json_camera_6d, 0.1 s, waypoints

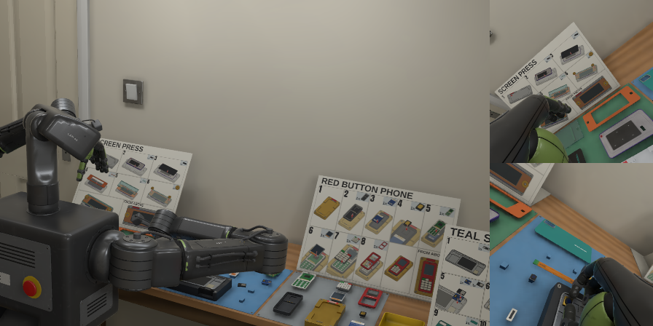R -186 304 1615, -9 92 37, 49 -29 82, 2, tips 18 34 106, 19 57 108, 6 44 66, -10 42 59, -22 41 53. L -459 31 1712, -6 97 25, -41 20 -89, 96, tips 15 12 123, 21 -106 124, 4 -106 125, -13 -107 122, -28 -104 102. Base. Camera 726, 6 -97 -25
{"right": {"position": [-0.186, 0.304, 1.615], "rotation": [-0.868, -0.260, 0.424, 0.489, -0.285, 0.825], "gripper": 0.002, "thumb": [0.018, 0.034, 0.106], "index": [0.019, 0.057, 0.108], "middle": [0.006, 0.044, 0.066], "ring": [-0.010, 0.042, 0.059], "little": [-0.022, 0.041, 0.053]}, "left": {"position": [-0.459, 0.031, 1.712], "rotation": [0.911, 0.152, -0.384, -0.409, 0.201, -0.890], "gripper": 0.096, "thumb": [0.015, 0.012, 0.123], "index": [0.021, -0.106, 0.124], "middle": [0.004, -0.106, 0.125], "ring": [-0.013, -0.107, 0.122], "little": [-0.028, -0.104, 0.102]}, "base": [0.000, 0.000, 0.000]}

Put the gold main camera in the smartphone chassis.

{"right": {"position": [-0.186, 0.304, 1.615], "rotation": [-0.869, -0.247, 0.428, 0.488, -0.287, 0.825], "gripper": 0.002, "thumb": [0.018, 0.034, 0.106], "index": [0.019, 0.057, 0.108], "middle": [0.006, 0.043, 0.067], "ring": [-0.011, 0.042, 0.059], "little": [-0.021, 0.040, 0.054]}, "left": {"position": [-0.459, 0.031, 1.712], "rotation": [0.911, 0.153, -0.384, -0.409, 0.202, -0.890], "gripper": 0.096, "thumb": [0.015, 0.012, 0.123], "index": [0.021, -0.106, 0.124], "middle": [0.004, -0.106, 0.125], "ring": [-0.013, -0.107, 0.122], "little": [-0.028, -0.104, 0.102]}, "base": [0.001, 0.000, 0.000]}
